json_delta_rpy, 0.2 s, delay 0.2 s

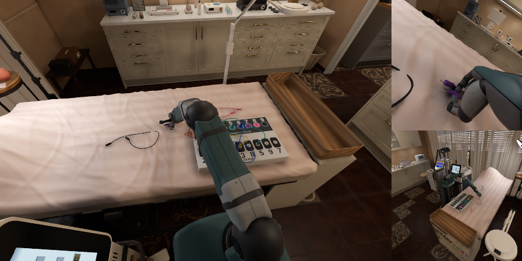R 765 152 -3, 1 18 -98, 100 -5 0, 1, tips 19 33 107, 19 54 108, 7 44 64. Base. Head -12 49. Camera 16 156 798, 64 -14 -75, -21 -98 0

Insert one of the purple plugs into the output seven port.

{"arm": {"position": {"x": -0.2, "y": -0.1, "z": 30.1}, "rotation": {"roll": -0.9, "pitch": 0.2, "yaw": 0.9}, "grip": 0.00, "thumb": {"thumb_x": 0.5, "thumb_y": 2.5, "thumb_z": -2.3}, "index": {"index_x": 0.5, "index_y": -1.8, "index_z": -2.7}}}
